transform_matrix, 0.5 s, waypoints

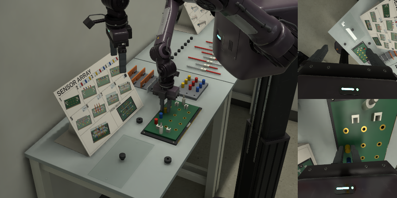R 235 -299 890, 0 1 -100, -71 71 0, 21. L 512 -12 1336, 0 0 -100, 0 -100 0, 110. Base. Camera 764 1111 1967, -25 -79 -56, -95 30 0
right matrix: -0.709 -0.705 0.001 0.235 -0.705 0.709 0.006 -0.299 -0.005 0.003 -1.000 0.890; gripper: 0.021
left matrix: 1.000 0.000 -0.002 0.512 0.000 -1.000 0.001 -0.012 -0.002 -0.001 -1.000 1.336; gripper: 0.110
base: 0.000 0.000 0.000

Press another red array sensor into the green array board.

right matrix: -0.690 -0.724 -0.004 0.231 -0.724 0.690 -0.004 -0.303 0.005 0.000 -1.000 0.913; gripper: 0.030
left matrix: 1.000 0.000 -0.003 0.512 0.000 -1.000 0.002 -0.012 -0.003 -0.002 -1.000 1.336
